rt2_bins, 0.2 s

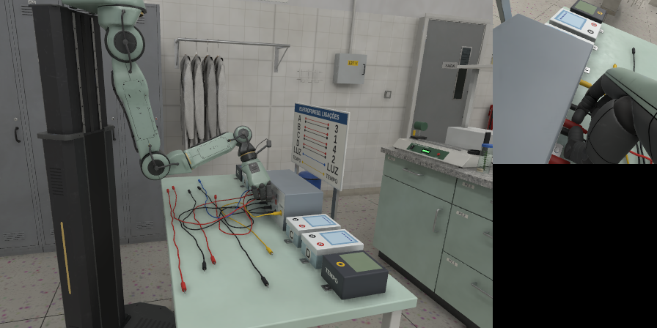R 534 175 75, 18 27 -94, 42 -89 -18, 0, tips 21 43 128, 25 67 131, 8 54 76, -13 52 67. Base. Camera 680 -1023 528, -18 95 -25, 98 20 3

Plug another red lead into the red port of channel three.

0 130 129 128 128 128 128 255 128 128 128 128 128 128 128 128 128 128 128 128 128 128 128
